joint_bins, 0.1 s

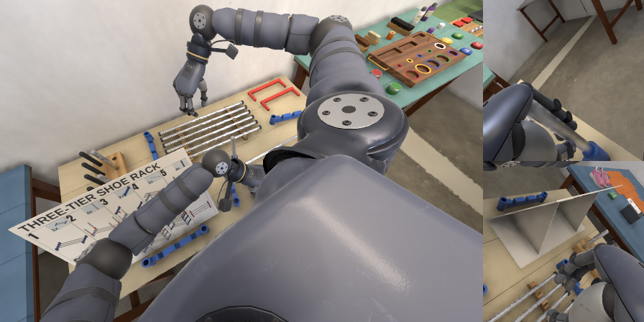R joints 69 66 -71 98 116 -76 -68, 466 -274 253, 0 0 -100, -9 100 0, 32, tips 15 23 124, 24 70 125, 6 70 125, -10 40 66, -21 39 59. L joints 44 -9 -90 92 78 -65 -44, 145 -225 118, -16 -7 -98, 74 65 -16, 6, tips 14 -35 123, 25 -58 127, 6 -54 124, -10 -43 56, -22 -42 51. Torso joints 692. Base. Head -50 63. Camera 89 -46 683, 29 -35 -89, -76 -64 0

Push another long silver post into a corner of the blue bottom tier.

128 127 128 128 127 128 129 85 128 128 128 128 128 128 128 128 128 128 128 128 128 128 128 128 128 129 130 129 127 129 20 128 130 128 128 126 128 128 127 128 128 128 128 128 128 128 128 128 128 128 128 128
